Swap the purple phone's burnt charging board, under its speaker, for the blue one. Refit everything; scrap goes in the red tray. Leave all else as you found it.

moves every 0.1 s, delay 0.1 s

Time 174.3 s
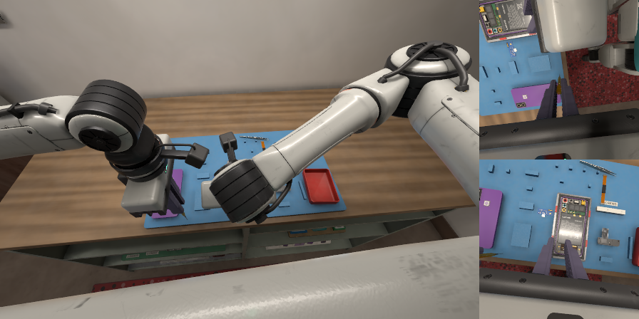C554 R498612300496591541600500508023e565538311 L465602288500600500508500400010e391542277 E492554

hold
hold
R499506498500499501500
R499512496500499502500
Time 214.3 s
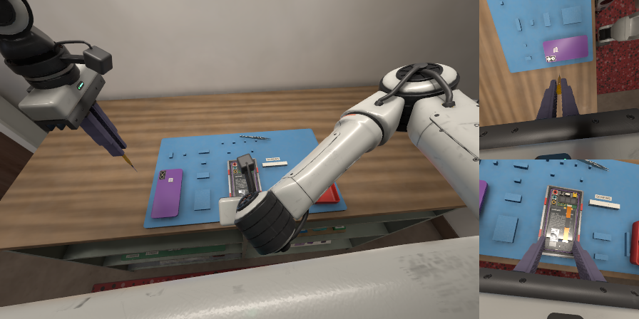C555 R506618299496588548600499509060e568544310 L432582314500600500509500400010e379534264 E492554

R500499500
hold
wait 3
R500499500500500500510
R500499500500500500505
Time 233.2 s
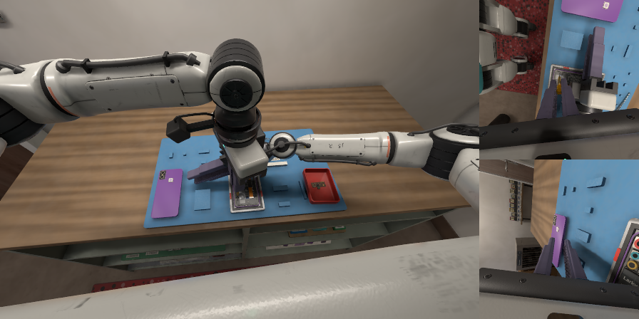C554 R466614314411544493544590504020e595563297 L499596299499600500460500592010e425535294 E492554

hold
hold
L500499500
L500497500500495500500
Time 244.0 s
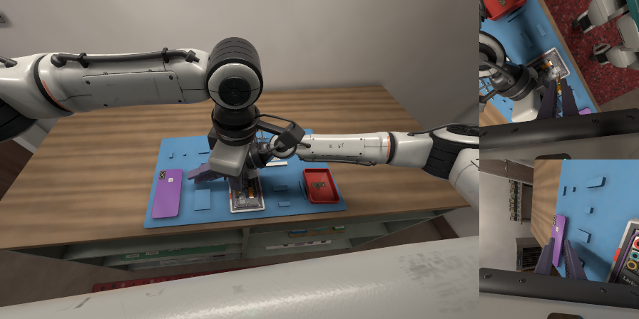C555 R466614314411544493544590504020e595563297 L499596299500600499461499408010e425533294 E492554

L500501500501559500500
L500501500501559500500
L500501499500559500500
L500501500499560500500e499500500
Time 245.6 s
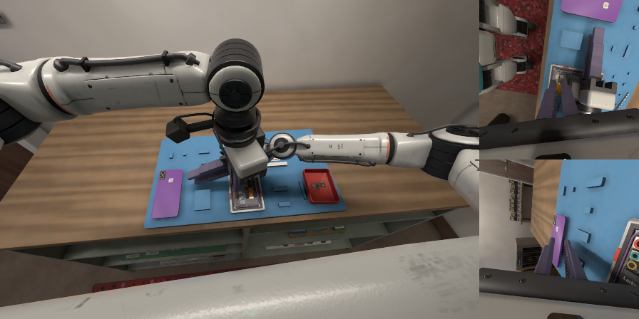C555 R466614314411544493544590504020e595563296 L499596299500600500458499591010e425534294 E492554

R501500496 L501500499500443500500
R503500493 L501500499500441500500
R502500495 L501500499500440500500e500498500
L501500500500440500500
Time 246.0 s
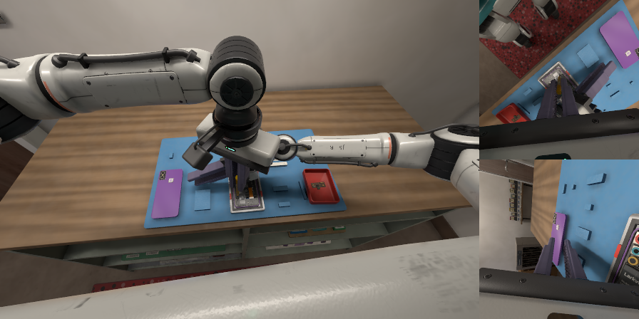C555 R467614312411544493544590504020e596563296 L499596298499600500406499534010e425533294 E492554

L500500500500441500500
L500500499500441500500e499497500
L500500499500441500500
L500500499500441500500
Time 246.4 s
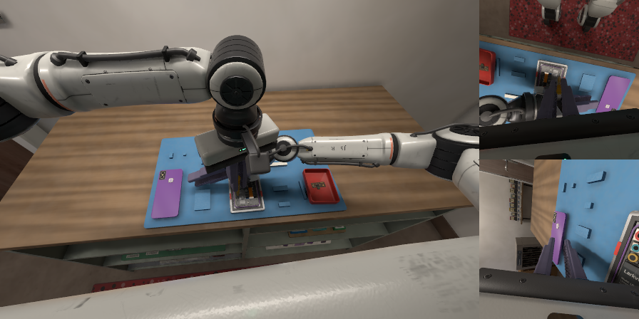C555 R467614312411544493544590504020e596563296 L500596298500600500421500438010e425532294 E492554

L500500499500440500500
L500500500500440500500e499497500
L500500499500441500500
L500500499500441500500
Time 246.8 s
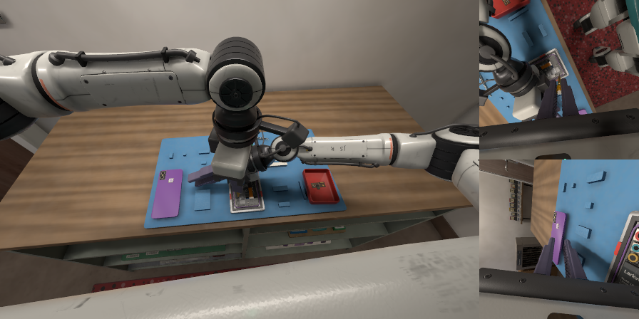C555 R467614312411544493544590504020e596563296 L500596298500600500488500401010e425532294 E492554

L500500499500441500500e499497500
L499500499499441500500
L499500498500441500500
L500500498500440500500e498495499
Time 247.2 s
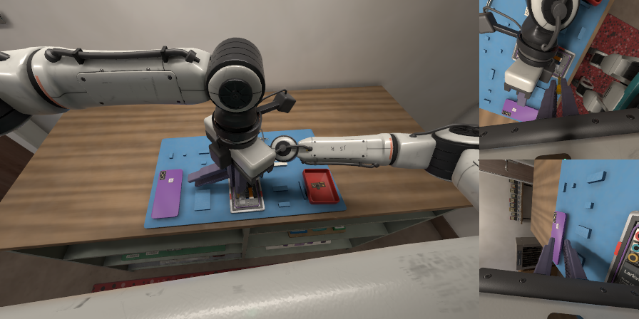C555 R467614312410544493544590504020e596563296 L499596297500600500570500429010e424530293 E492554

L500500498500440500500
L500499498500441500500
L500499499500441499500
L500501498500441499500
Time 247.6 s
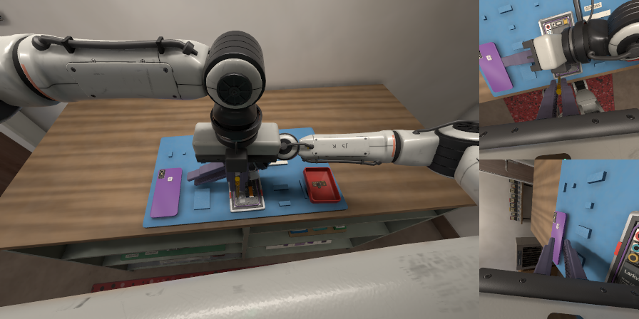C555 R467612312410544493544590504020e597561297 L499594297500600500599500511010e424527293 E492554

L500501498500441500500
L501500498500445500500
L501499499500465500500
hold
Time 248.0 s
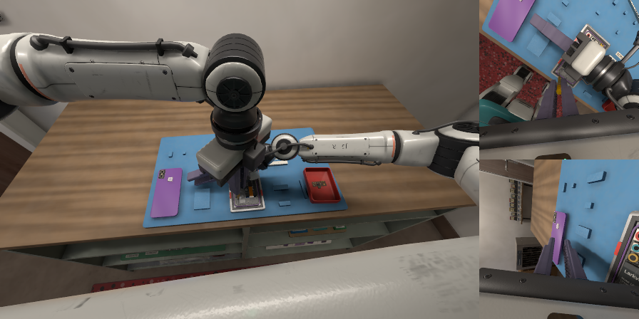C555 R467613312410544493544590504020e597561297 L499594296500600501556500583010e424526293 E492554

hold
hold
R500501500 L500503500
L500504500
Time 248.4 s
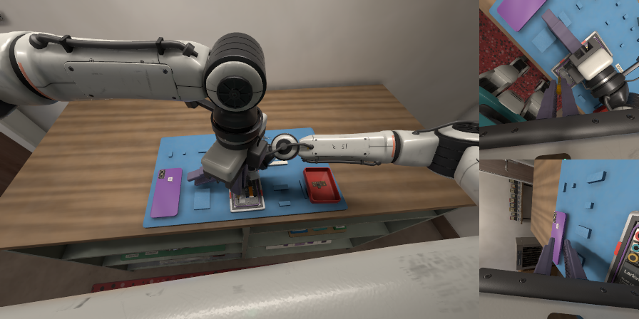C555 R467613312411544493544590504020e597561297 L500594296500600501547500588010e424526293 E492554

L500504500
L500503500
L499503500
hold
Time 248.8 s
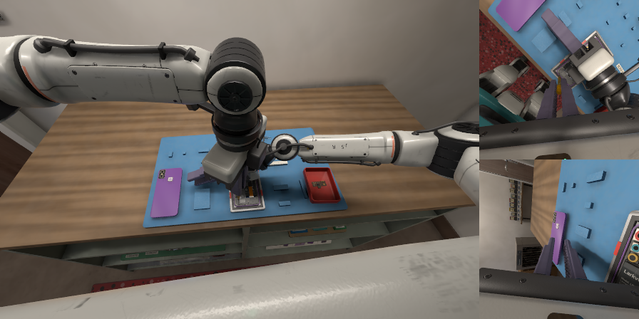C554 R467613312411544493544590504020e597562297 L500595296500600501547500588010e425527293 E492554

hold
L500503500500524500500
L500504500500549500500
L500504501500559500500
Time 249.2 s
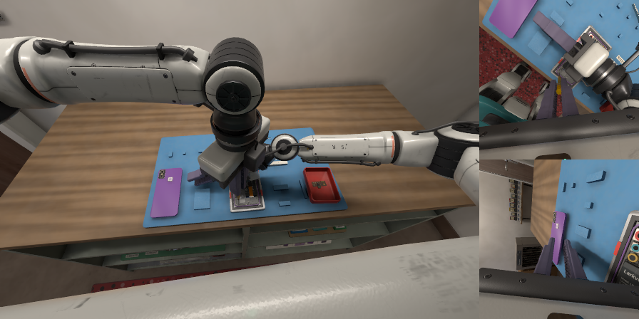C554 R467613312411544493544590504020e597562297 L499595296500600501567499574010e424527293 E492554

L500503501500560500500
L500503501500560500500e500501500
L500503501500560500500
L500503500500560500500
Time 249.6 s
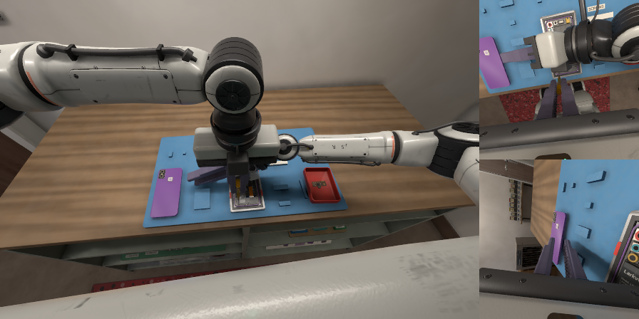C554 R467613312411544493544590504020e597562297 L499595296501600500599499483010e424529293 E492554

L501503500500560500500
L501503500500560500500
L501503500500560500500e500501500
L500503500500560500500
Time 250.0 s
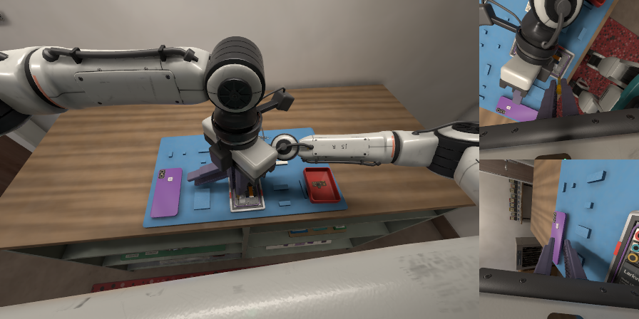C554 R467613312411544493544590504020e597561297 L500595296500600500558499418010e424530294 E492554

L500503500500560500500
L500503500500560500500
L500503500500560500500e501502501
L500503499501560500500
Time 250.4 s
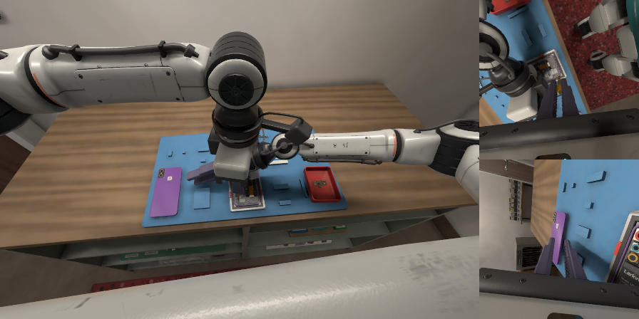C555 R467612312411544493544590504020e597561297 L500594296500600499472499404010e425531294 E492554

L500503499501560500500
R500501499 L500503500500560500500
L500503500499560500500
L500503500500560500500
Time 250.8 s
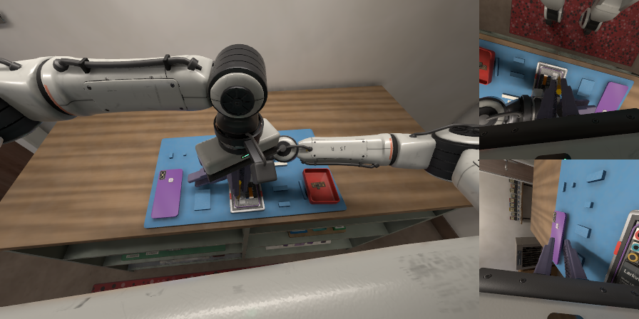C554 R467614312411544493544590504020e596563296 L500597296500600500407500462010e425533294 E492554

L500503500500560500500
L500503500500560500500
L499503500500560500500
L499503500500560500500e497501500
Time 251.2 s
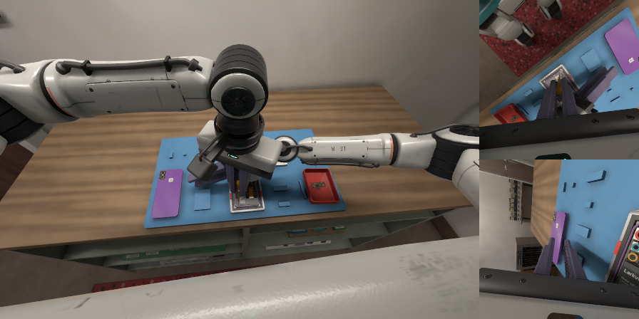C554 R467614312411544493544590504020e596563296 L500597296499600501419499559010e425535294 E492554

L499503500499555500500
L500503500499534500500
L500503500500513500500
hold
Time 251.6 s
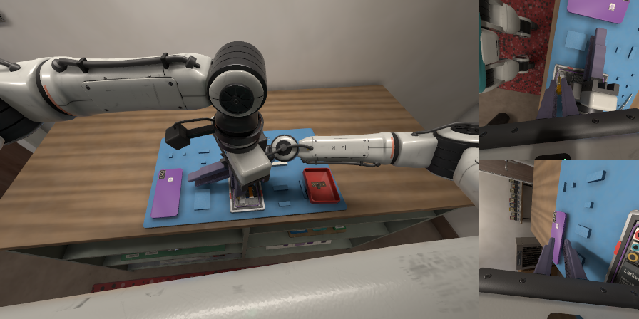C554 R467614312411544493544590504020e597562296 L500596296500600500459500591010e425534294 E492554

hold
hold
hold
L499501500
L499499500499495500500
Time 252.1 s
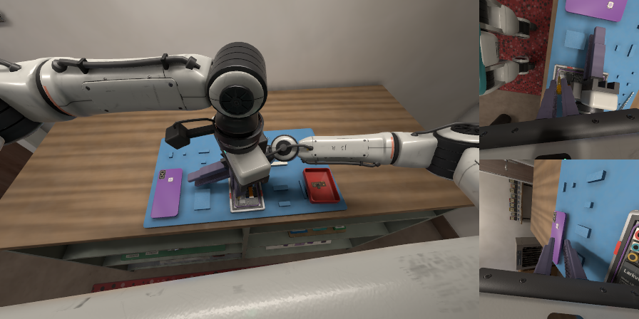C554 R467614312411544493544590504020e597562296 L500596296500600501461499592010e425534294 E492554

L500499500499475500500
L501499500500453500500e502496500
L501499500501443500500
L501499500500441500500
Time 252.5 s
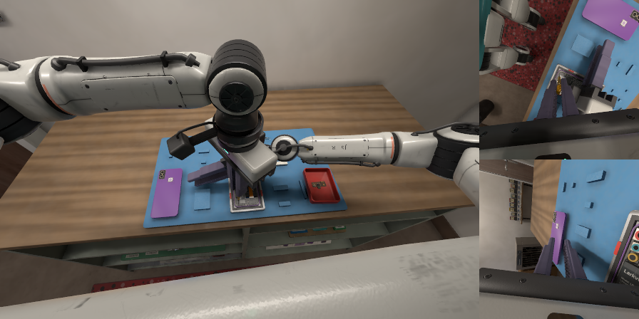C555 R467613312410544493544590504020e597562296 L500595296500600500430500571010e425533294 E492554

L501500500500440500500
L500501501500440500500e501497500
L500500501500441500500
L500500501500441500500
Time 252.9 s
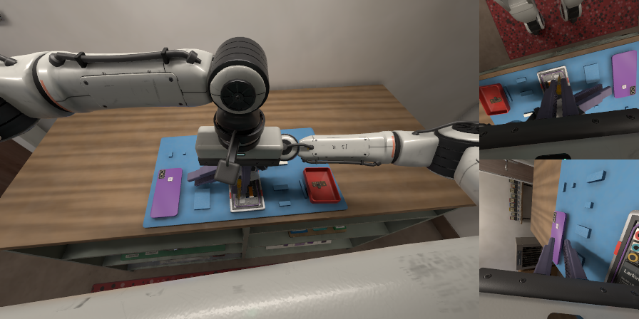C555 R467613312411544493544590504020e597562296 L500595296500600500401500489010e425532294 E492554

L500500501500441500500e500498500
L500500501500441500500
L499500500500441500500e498495499
L499501500500440500500
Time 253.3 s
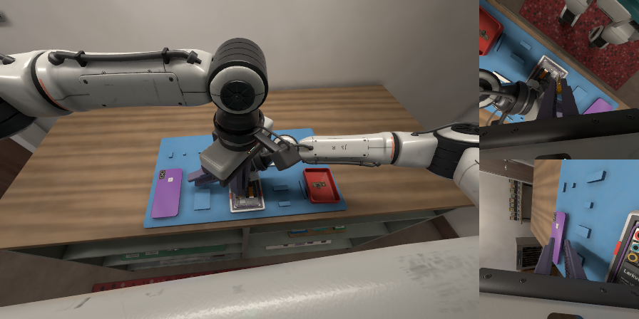C555 R467614312411544493544590504020e597562296 L500595296500600500446500416010e425532294 E492554

L500499501500440500500
L500499501500441500500
L500501500500441500500
L499501500500441500500
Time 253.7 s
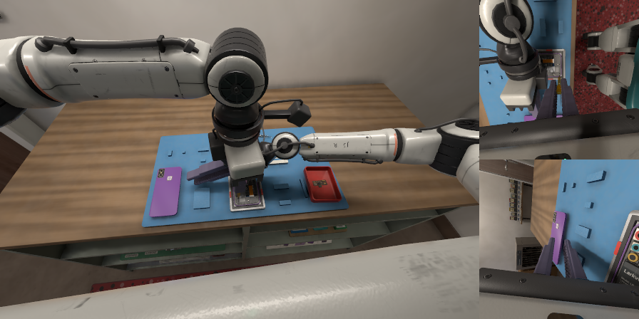C555 R467611312411544493544590504020e597560297 L500593296500600500532500405010e425528293 E492554

L499500500499441499500e498495500
L499500500500441499500
L499501499500440500500
L500501499499440500500e499496499
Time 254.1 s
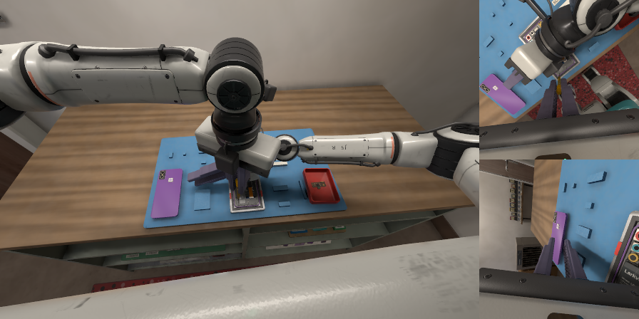C554 R467614312410544493544590504020e596562296 L500596297500600500594500466010e424529293 E492554

L500499499500441500500
L499499499500441500500
L500500499500441500500
L500501499500445500500
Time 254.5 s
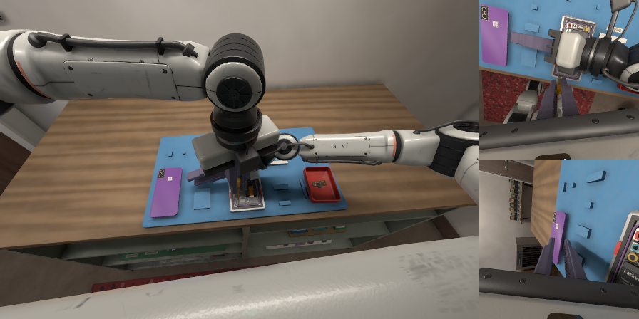C554 R467612312410544493544590504020e597561297 L499594296500600500579500562010e424525293 E492554

L500502500500466500500
L500503500500488499500
L500503500
L500503500500500500500
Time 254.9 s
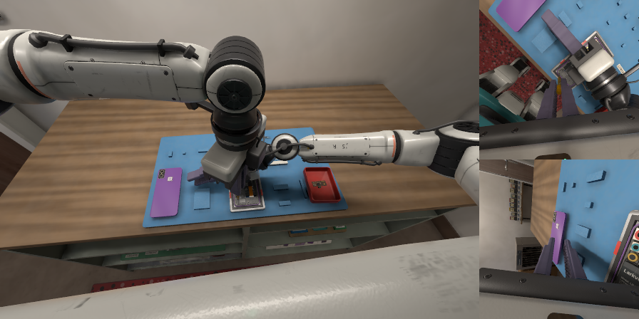C554 R467612312410544493544590504020e597561297 L499595296500600500547500589010e424525293 E492554

hold
hold
L500503500
hold
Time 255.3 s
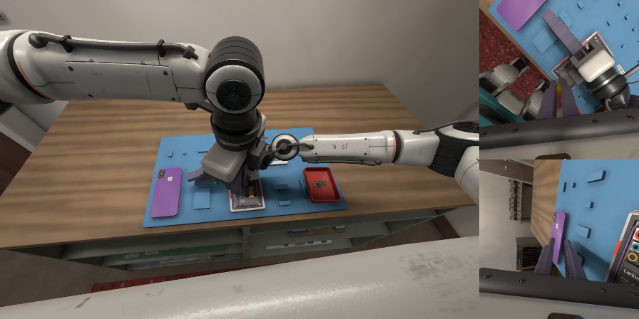C554 R467612312410544493544590504020e597561297 L499595296500600500546500589010e424525293 E492554

L500503500500505500500
L500503500500525500500
L500503501500548500500e498501500
L500503501500558500500
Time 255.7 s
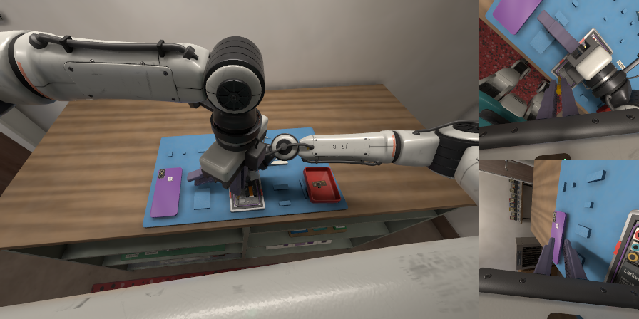C554 R467612312411544493544590504020e597561297 L499595296500600500559500581010e424526293 E492554

L500503501500560500500
L501503501500561500500
L501503501500561500500
L501503500500560500500e500503500
